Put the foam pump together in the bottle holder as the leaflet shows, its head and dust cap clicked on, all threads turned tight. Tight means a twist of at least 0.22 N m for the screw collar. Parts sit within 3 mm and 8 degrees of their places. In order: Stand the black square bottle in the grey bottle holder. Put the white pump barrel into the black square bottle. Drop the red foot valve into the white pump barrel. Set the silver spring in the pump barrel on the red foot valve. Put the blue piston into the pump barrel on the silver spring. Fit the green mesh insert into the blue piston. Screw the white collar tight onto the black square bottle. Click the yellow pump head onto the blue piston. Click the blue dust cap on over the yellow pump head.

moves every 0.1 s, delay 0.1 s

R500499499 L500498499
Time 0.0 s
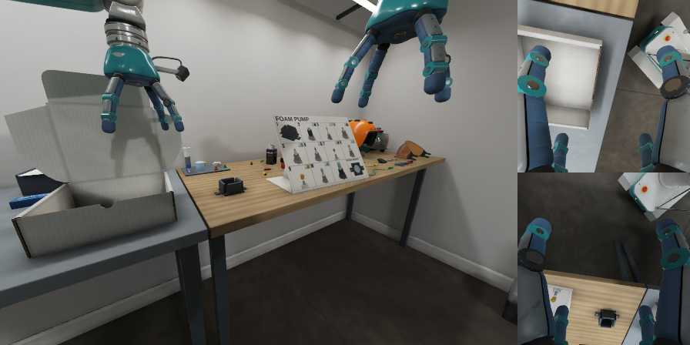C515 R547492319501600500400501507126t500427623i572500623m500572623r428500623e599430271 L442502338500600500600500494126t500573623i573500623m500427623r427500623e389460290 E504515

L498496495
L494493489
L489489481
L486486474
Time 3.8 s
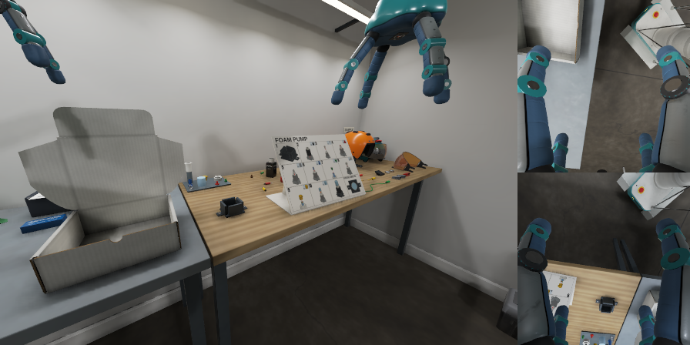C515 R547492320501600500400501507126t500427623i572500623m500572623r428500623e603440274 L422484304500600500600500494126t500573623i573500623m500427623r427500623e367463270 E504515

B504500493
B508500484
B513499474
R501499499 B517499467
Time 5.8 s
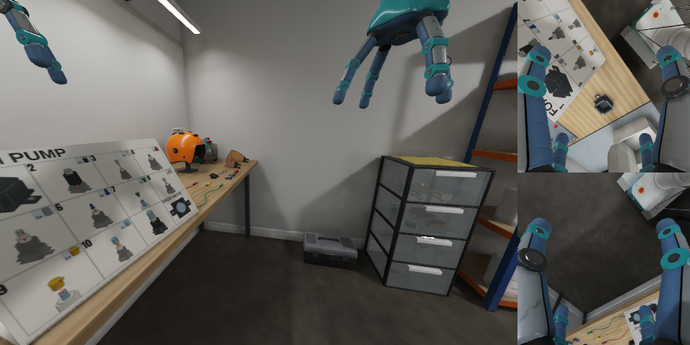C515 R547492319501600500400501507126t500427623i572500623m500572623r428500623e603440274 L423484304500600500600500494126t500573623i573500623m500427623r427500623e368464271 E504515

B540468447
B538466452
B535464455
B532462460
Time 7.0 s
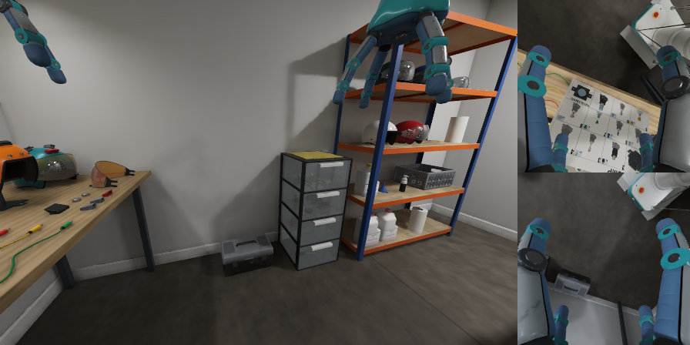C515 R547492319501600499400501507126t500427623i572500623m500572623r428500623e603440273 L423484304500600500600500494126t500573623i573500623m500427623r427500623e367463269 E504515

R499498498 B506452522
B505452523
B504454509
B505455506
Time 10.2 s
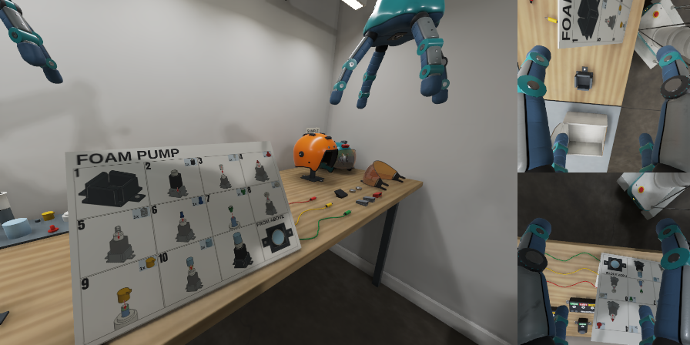C515 R547492320501600500400501507126t500427623i572500623m500572623r428500623e604440270 L422484303500600500600500494126t500573623i573500623m500427623r427500623e369463274 E504515

B516517569
B516519563
B515522563
B514525564
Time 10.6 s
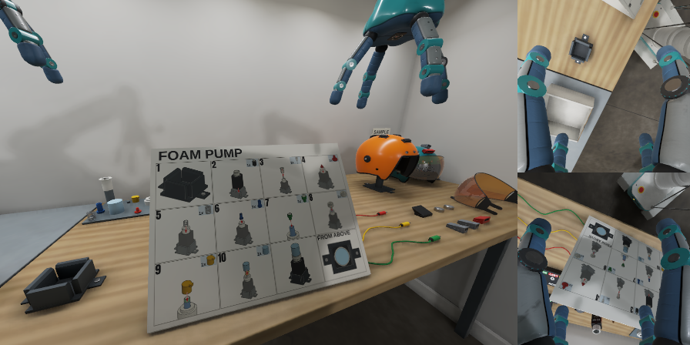C515 R547492320501600500400501507126t500427623i572500623m500572623r428500623e604440270 L422484303500600500600500494126t500573623i573500623m500427623r427500623e368463273 E504515

B513527562
L500499500 B513530560
B512533558
B512535558
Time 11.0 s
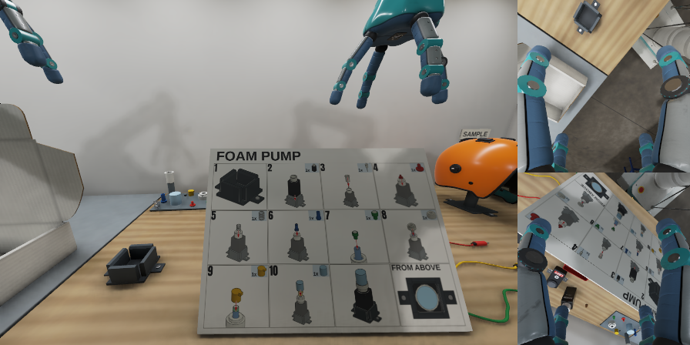C515 R547492320501600500400501507126t500427623i572500623m500572623r428500623e602440275 L422484304500600500600500494126t500573623i573500623m500427623r427500623e367463270 E504515

B511538556
B510540553
B510543550
B510545547
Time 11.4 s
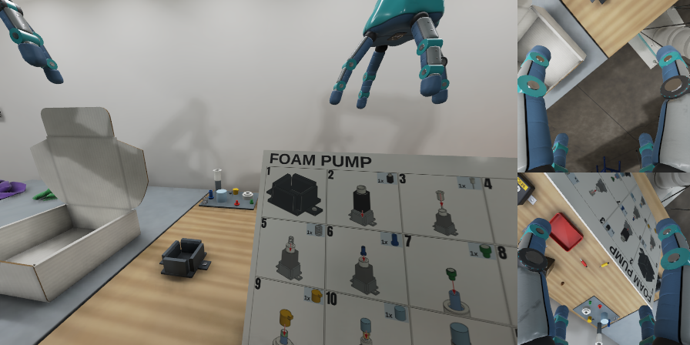C515 R547492320501600500400501507126t500427623i572500623m500572623r428500623e602440275 L422484304500600500600500494126t500573623i573500623m500427623r427500623e367463270 E504515

B510548545
B511550542
B513552539
R500499499 B514554536
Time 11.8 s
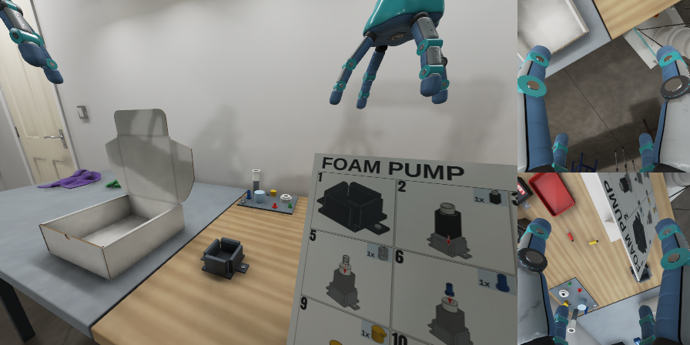C515 R547492320501600500400501507126t500427623i572500623m500572623r428500623e602440275 L422484304500600500600500494126t500573623i573500623m500427623r427500623e367463270 E504515

L500499501 B515556534
B515557531
B515558527
B514560522
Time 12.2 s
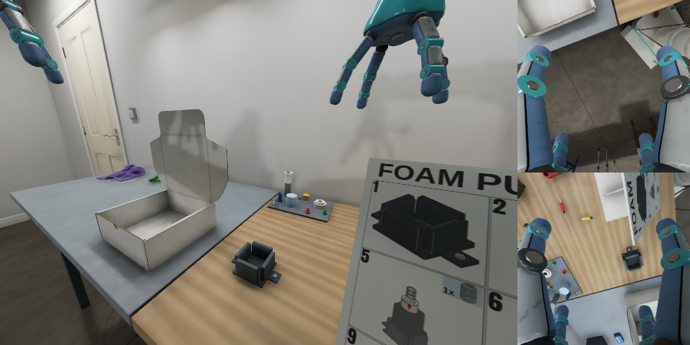C515 R546492320501600500400501507126t500427623i572500623m500572623r428500623e603440272 L422484304500600500600500494126t500573623i573500623m500427623r427500623e368463272 E504515

B513561517
L500499500 B511562514
B510563510
B509564505
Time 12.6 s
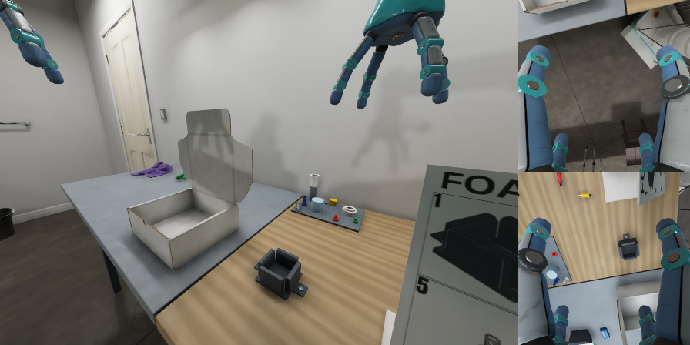C515 R546492320501600499400501507126t500427623i572500623m500572623r428500623e602440274 L422484304500600500600500494126t500573623i573500623m500427623r427500623e367463270 E504515

B508565501
B507566497
B506567494
R500498498 B504568489
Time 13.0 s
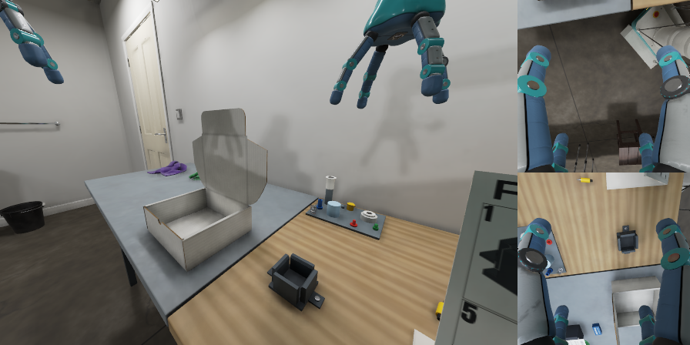C515 R547492320501600499400501507126t500427623i572500623m500572623r428500623e603439273 L422484304500600500600500494126t500573623i573500623m500427623r427500623e367463270 E504515

B503568485
hold
hold
hold
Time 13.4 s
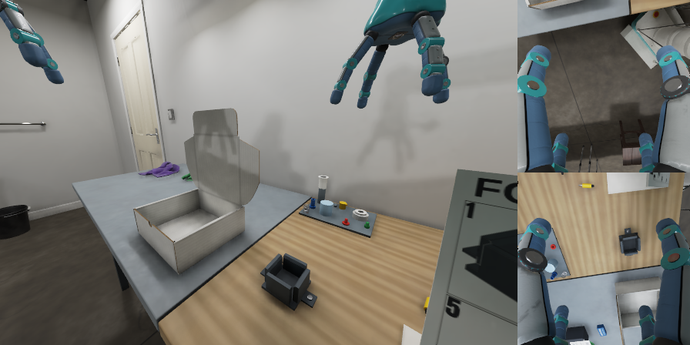C515 R547492320501600500400501507126t500427623i572500623m500572623r428500623e602439274 L422484304500600500600500494126t500573623i573500623m500427623r427500623e367463270 E504515

hold
hold
hold
hold
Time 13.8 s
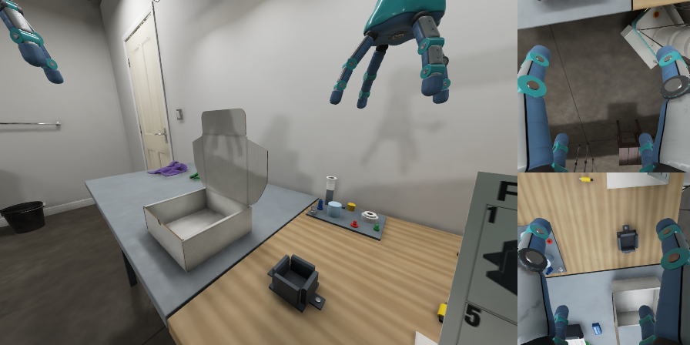C515 R546492320501600499400501507126t500427623i572500623m500572623r428500623e602439274 L422484304500600500600500494126t500573623i573500623m500427623r427500623e367463270 E504515

hold
hold
hold
B501500499 E495504
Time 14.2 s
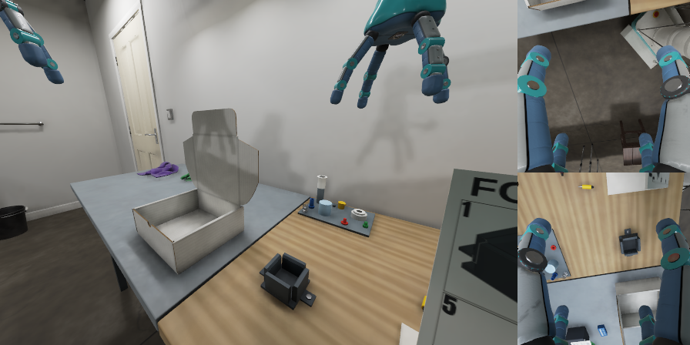C515 R547492320501600500400501507126t500427623i572500623m500572623r428500623e602439274 L422484304500600500600500494126t500573623i573500623m500427623r427500623e367463270 E504515

R501499499 L501499500 E475520
R505499499500501500500 L505499504500501500500 E448541
R506497496 L504498500 E429556
R501498498 E431555
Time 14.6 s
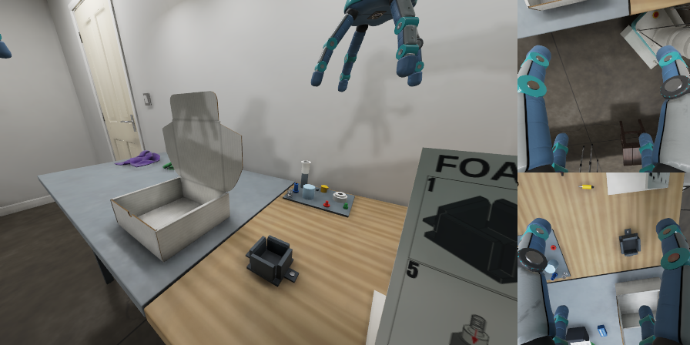C523 R531489326501600500400501491126t500427623i572500623m500572623r428500623e594436290 L411481290500600500599500510126t500573623i573500623m500427623r427500623e362461248 E494523

R498499499 L499499498 E454537
R498499499 L499499497
R498498499500499500500 L499499496500499500500
hold
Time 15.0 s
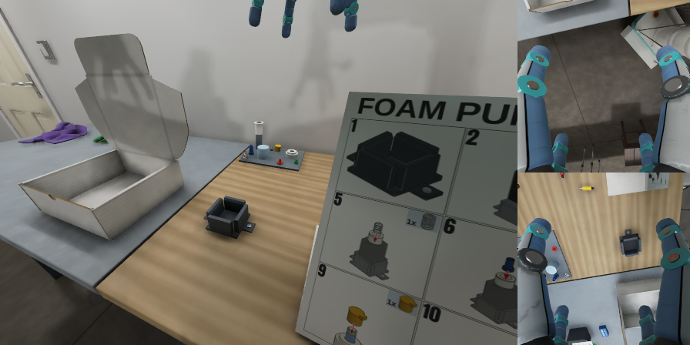C530 R515486330501600500403501475126t500427623i572500623m500572623r428500623e582434305 L402478275500600500597500526126t500573623i573500623m500427623r427500623e361458226 E485530

R499499500
R499499500 L500498499
L500498498
R502499499t500505500i495500500m500495500r505500500
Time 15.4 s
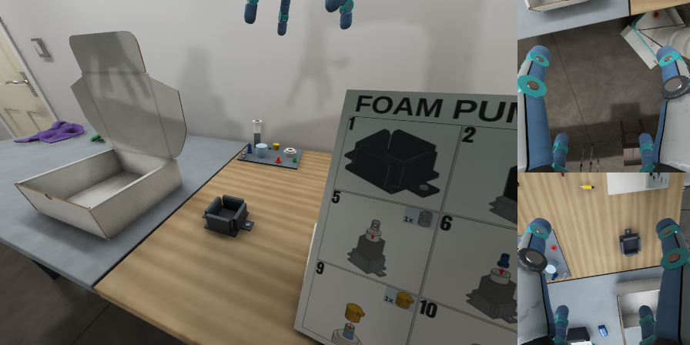C530 R514486331501600500403501474126t500427623i572500623m500572623r428500623e581434306 L402478275500600500596500527126t500573623i573500623m500427623r427500623e361458225 E485530

R509501501500498500500t500512500i488500500m500488500r512500500
R518505505500496500500t500511500i489500500m500489500r511500500
R528508509500493500500t500509499i490500499m500490499r510500499
R536511511500491501500t500506499i490500499m500490499r510500499
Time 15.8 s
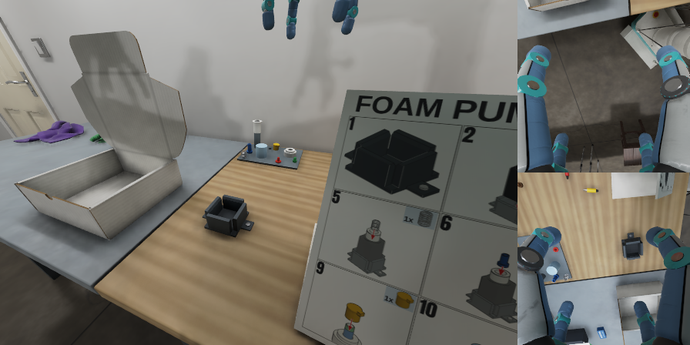C530 R521489333501600500405501469106t500440623i560500623m500560623r440500623e587436305 L401478275500600500596500527126t500573623i573500623m500427623r427500623e361458225 E485530

R543515513501488501500t500505500i489500500m500489500r511500500
R546517514501486500500t500505500i488500500m500488500r512500500
R547518514500485499500t500506500i488500500m500488500r512500500
R547519515500484500500t500508500i488500500m500488500r512500500
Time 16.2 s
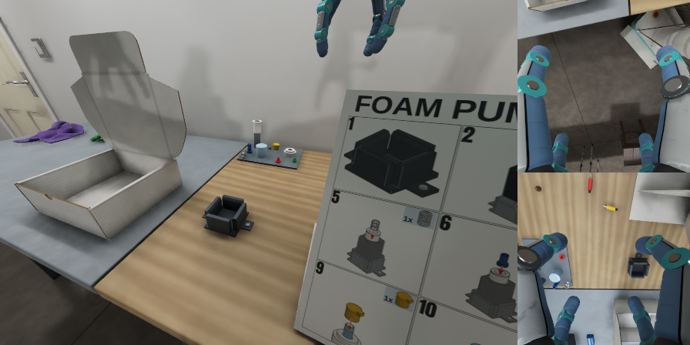C530 R538495338501600500412501453089t500446623i548500623m500548623r452500623e599440303 L401478275500600500596500527126t500573623i573500623m500427623r427500623e360458225 E485530

R547520515501482500500t500509500i488500500m500488500r512500500
R546520515501482500500t500509500i495500500m500495500r505500500
R546520514500482500500t500508500i495500500m500495500r505500500e522508487 L500499499
R546520514500482500500t500508500i499500500m500499500r501500500e519508488
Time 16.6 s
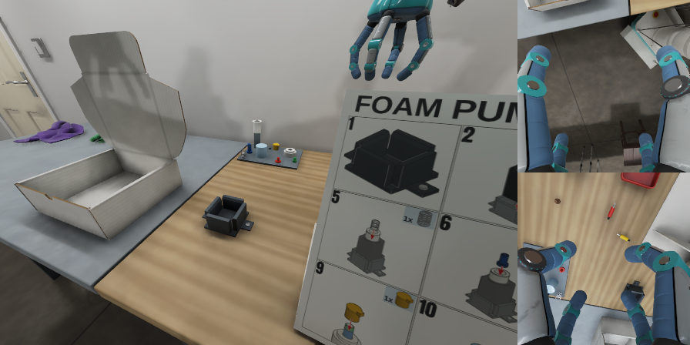C530 R561506346500600500429500429066t500457623i537500623m500537623r463500623e614447297 L401478275500600500596500527126t500573623i573500623m500427623r427500623e361458225 E485530

R545520514501482500500t500509498i484500496m500484496r516500496
R545521514501482500500t500503500i498500500m500498500r502500500
R546521515501482499500t500507499i491500498m500491498r509500498
R545522515500483500500t500501501i506500501m500506501r494500501
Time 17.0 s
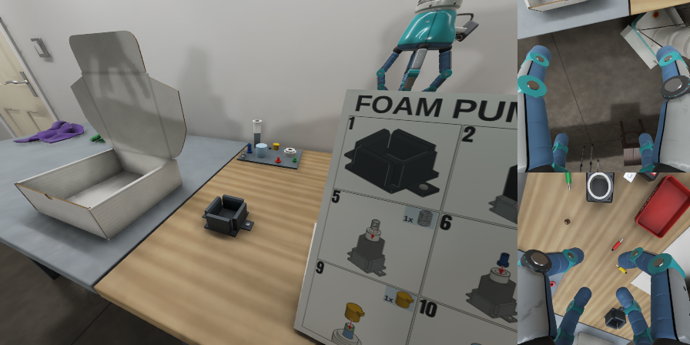C530 R578514351500600500448500415052t500464622i530500622m500530622r470500622e619451293 L401478275500600500596500527126t500573623i573500623m500427623r427500623e360458225 E485530

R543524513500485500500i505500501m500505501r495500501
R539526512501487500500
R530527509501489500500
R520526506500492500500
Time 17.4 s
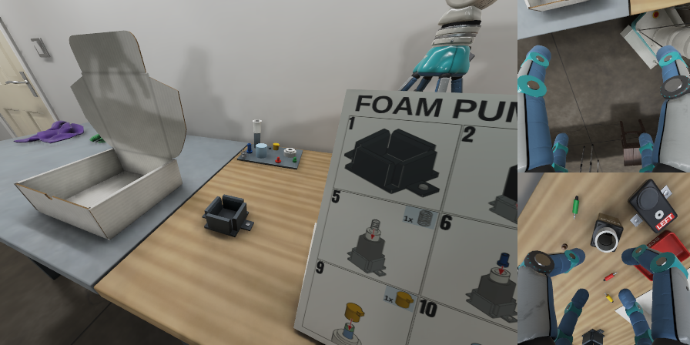C530 R597527357499600500469500405055t500465623i534500623m500534623r466500623e623457291 L401478275500600500596500527126t500573623i573500623m500427623r427500623e360458225 E485530

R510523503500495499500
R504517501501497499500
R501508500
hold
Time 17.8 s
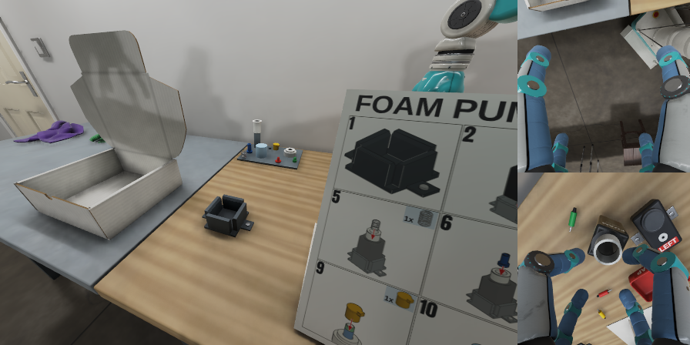C530 R600535358500600500474500403055t500465623i534500623m500534623r466500623e623461293 L401478275500600500596500527126t500573623i573500623m500427623r427500623e361458225 E485530

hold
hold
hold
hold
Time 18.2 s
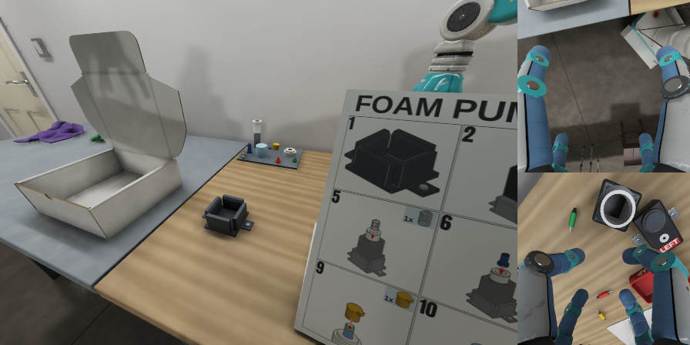C530 R600535358500600500474500403055t500465623i534500623m500534623r466500623e623461293 L401478275500600500596500527126t500573623i573500623m500427623r427500623e361458225 E485530

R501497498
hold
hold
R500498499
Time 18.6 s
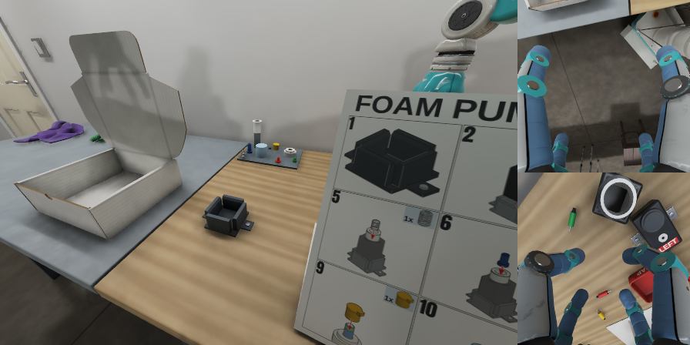C530 R600535358500600500474500403055t500465623i534500623m500534623r466500623e623460292 L401478275500600500596500527126t500573623i573500623m500427623r427500623e361458225 E485530

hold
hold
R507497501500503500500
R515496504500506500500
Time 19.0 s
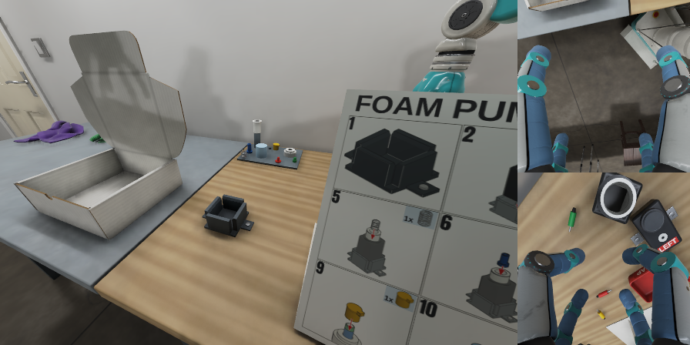C530 R600534358500600500474500404055t500465623i534500623m500534623r466500623e623460292 L401478275500600500596500527126t500573623i573500623m500427623r427500623e361458225 E485530

R523496507500512501500
R529496508500517501500
R531499509500518500500
R528503508500516500500
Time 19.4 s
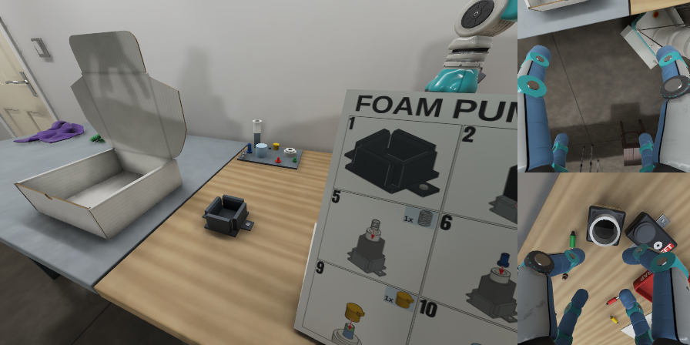C530 R611533361500600500455500411055t500465623i534500623m500534623r466500623e624461292 L401478275500600500596500527126t500573623i573500623m500427623r427500623e361458225 E485530

R518508505500511500500
R508511502500506500500e496503505
R503508500e497501504
hold
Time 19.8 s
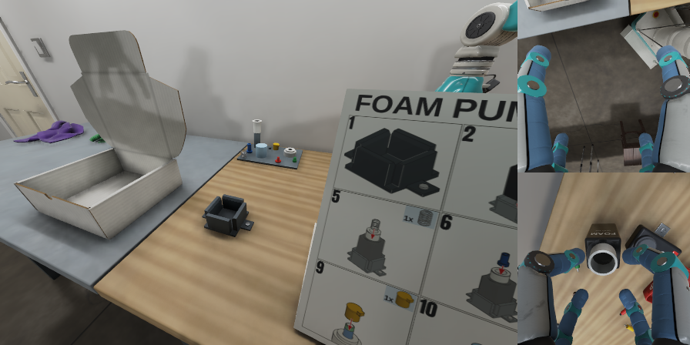C530 R618537363500600500443500418055t500465623i534500623m500534623r466500623e623463294 L401478275500600500596500527126t500573623i573500623m500427623r427500623e361458225 E485530

hold
hold
R500509499t500503500i497500500m500497500r503500500
R500519499t500505500i495500500m500495500r505500500
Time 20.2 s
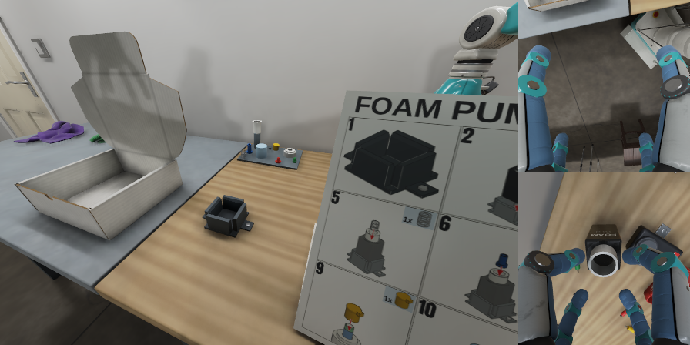C530 R618538364500600500443500418055t500465623i534500623m500534623r466500623e622464294 L401478275500600500596500527126t500573623i573500623m500427623r427500623e361458225 E485530

R500521499
R500517499t500505500i495500500m500495500r505500500
R500509499t500505500i495500500m500495500r505500500
Rt500505500i495500500m500495500r505500500
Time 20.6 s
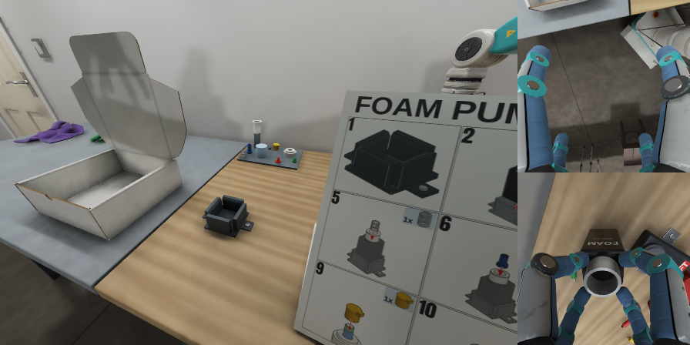C530 R618547363500600500443500418044t500472623i529500623m500529623r471500623e622468295 L401478275500600500596500527126t500573623i573500623m500427623r427500623e360458225 E485530

Rt500505500i495500500m500495500r505500500
Rt500505500i495500500m500495500r505500500
Rt500505500i495500500m500495500r505500500
Rt500501500i499500500m500499500r501500500
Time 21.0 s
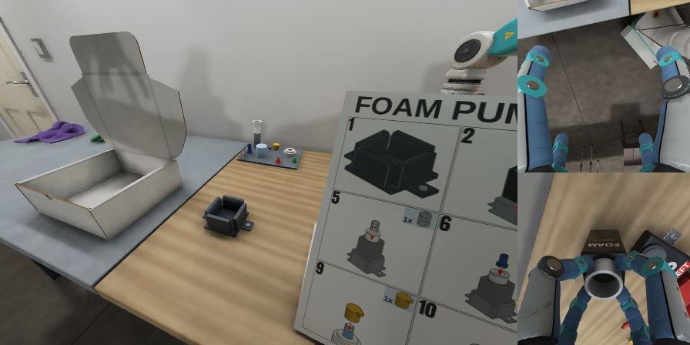C530 R618547363500600500443500418034t500477623i524500623m500524623r476500623e621468295 L401478275500600500596500527126t500573623i573500623m500427623r427500623e360458225 E485530

Rt500505498i493500497m500493497r507500497
Rt500509496i487500494m500486494r513500494
Rt500512494i483500492m500482492r517500492
Ri484500493m500483493
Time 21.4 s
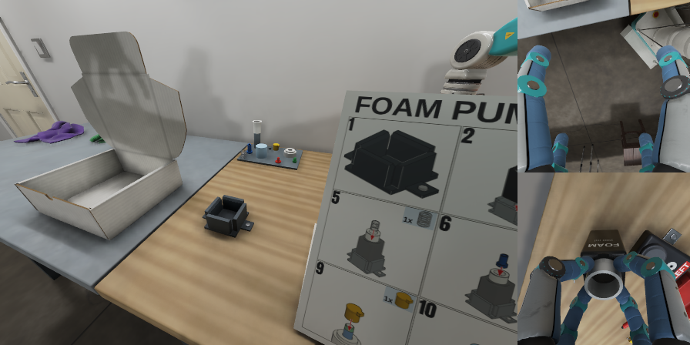C530 R618547363500600500443500418032t500478623i523500623m500523623r477500623e621468295 L401478275500600500596500527126t500573623i573500623m500427623r427500623e360458225 E485530

R500497499t500511495m500484493
R500489499
R500479499
R496470494
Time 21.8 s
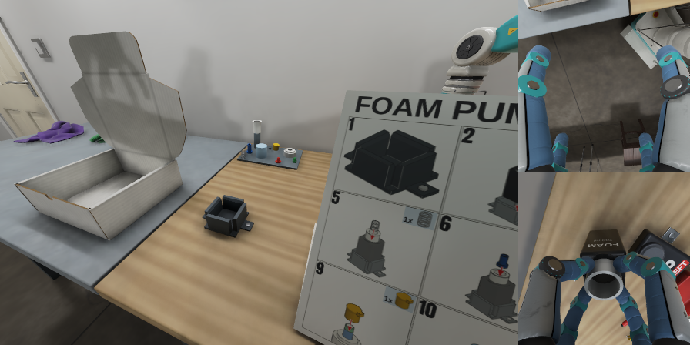C530 R618544363500600500443500418031t500478623i522500623m500523623r477500622e622467295 L401478275500600500596500527126t500573623i573500623m500427623r427500623e360458225 E485530

R490465487
R479471474
R469481463
R465487458
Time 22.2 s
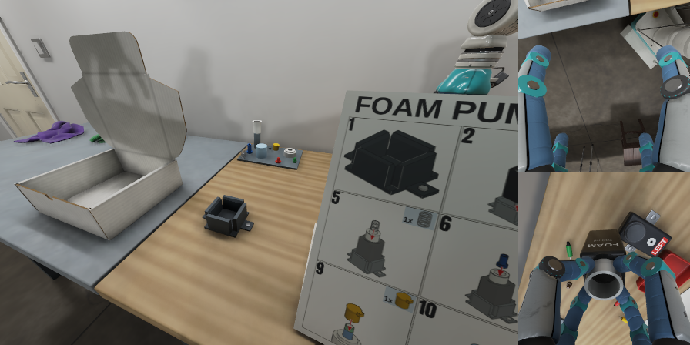C530 R611533355500600500443500418031t500478623i522500623m500523623r477500622e626460289 L401478275500600500596500527126t500573623i573500623m500427623r427500623e361458225 E485530

R466488459499500500500
R469490463
R474491469
R481493476
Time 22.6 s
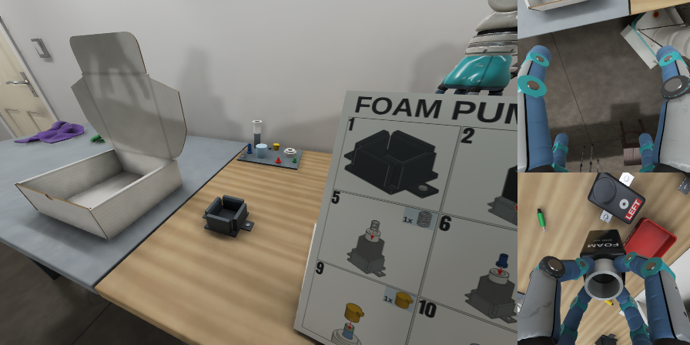C530 R597528339500600500443500418031t500478623i522500623m500523623r477500622e632454280 L401478275500600500596500527126t500573623i573500623m500427623r427500623e361458225 E485530

R486495483500500500500
R492497491
hold
hold
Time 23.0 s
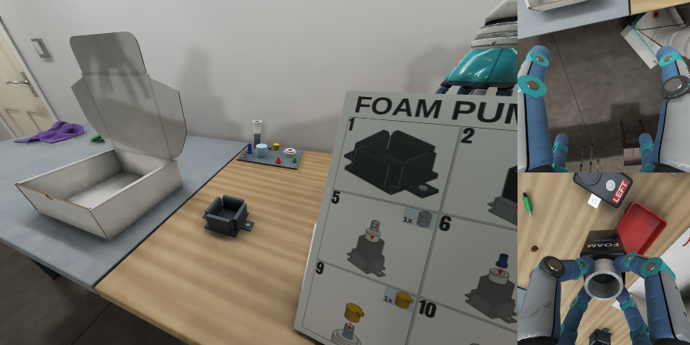C530 R592527333500600500443500418031t500478623i522500623m500523623r477500622e633453277 L401478275500600500596500527126t500573623i573500623m500427623r427500623e361458225 E485530

hold
hold
hold
hold
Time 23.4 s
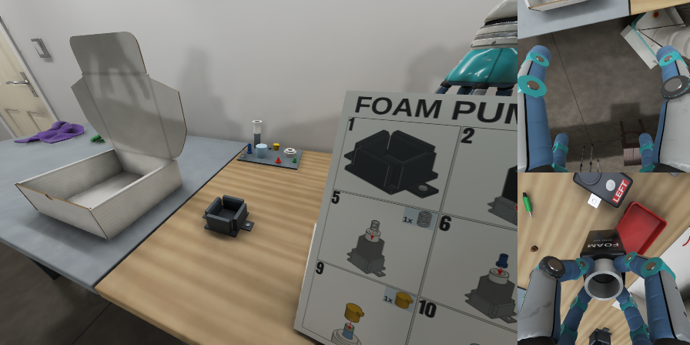C530 R592527333500600500443500418031t500478623i522500623m500523623r477500622e633453277 L401478275500600500596500527126t500573623i573500623m500427623r427500623e360458225 E485530

hold
R500499499 B499500502
B499500510
B499500521
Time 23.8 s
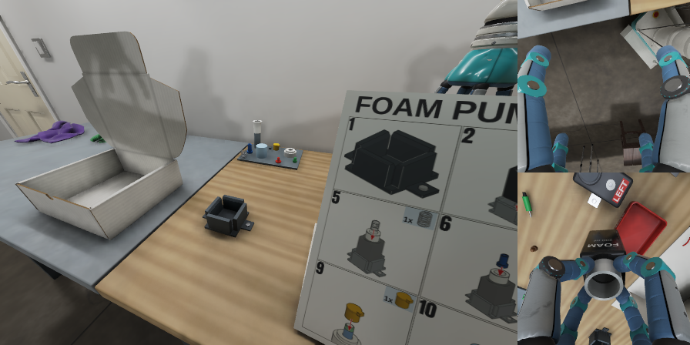C530 R592527333500600500443500418031t500478623i522500623m500523623r477500622e633453277 L401478275500600500596500527126t500573623i573500623m500427623r427500623e361458225 E485530

B499500534
R499498500 L499499498 B499501543
R499499501 L499499499 B498502553
B498503562
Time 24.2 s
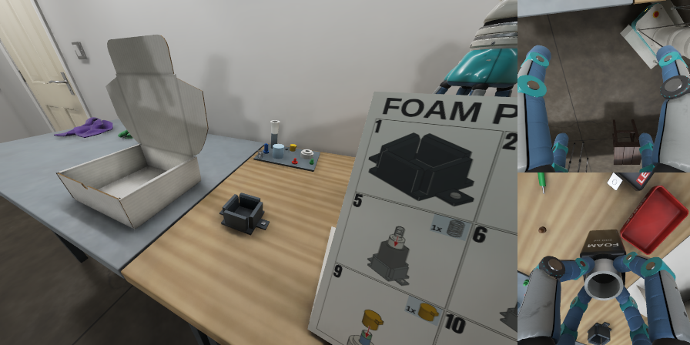C530 R591527333500600500443500418031t500478623i522500623m500523623r477500622e633453277 L401478275500600500596500527126t500573623i573500623m500427623r427500623e360458225 E485530

B498505569
R499499500 B498507573
L499499500 B497509578
L499499499 B497510580
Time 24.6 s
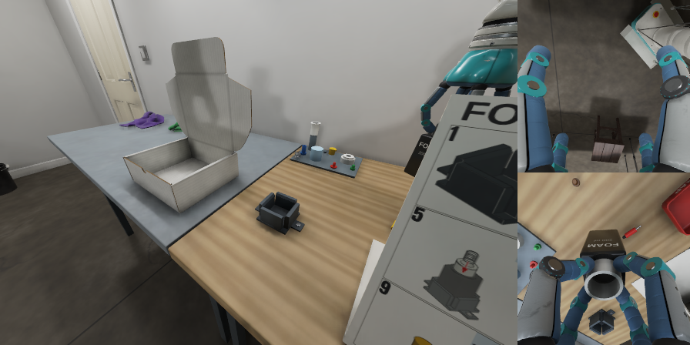C530 R591527333500600500443500418031t500478623i522500623m500523623r477500622e634453274 L401478275500600500596500527126t500573623i573500623m500427623r427500623e361458229 E485530

R500498500 B497513581
B497515579
B497517574
B497519567
